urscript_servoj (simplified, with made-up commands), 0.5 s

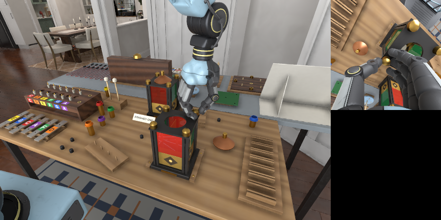R joints 23 22 -13 112 9 50 -156, 542 -311 215, -2 5 -100, -42 90 6, 19, tips 0 -21 176, 30 15 177, 0 21 179, -30 12 177. Torso joints 482. Base. Camera 11 -362 541, 81 25 -53, 27 -96 -4
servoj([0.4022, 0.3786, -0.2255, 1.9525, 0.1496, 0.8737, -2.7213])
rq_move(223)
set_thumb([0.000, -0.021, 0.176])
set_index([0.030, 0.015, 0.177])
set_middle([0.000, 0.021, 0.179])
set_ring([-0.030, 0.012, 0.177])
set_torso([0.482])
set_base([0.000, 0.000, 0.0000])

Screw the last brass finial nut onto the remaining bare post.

servoj([0.3916, 0.3808, -0.2408, 1.9563, 0.1638, 0.8674, -2.6479])
rq_move(249)
set_thumb([0.000, -0.015, 0.174])
set_index([0.030, 0.014, 0.177])
set_middle([0.000, 0.009, 0.175])
set_ring([-0.030, 0.011, 0.177])
set_base([0.000, 0.000, -0.0001])
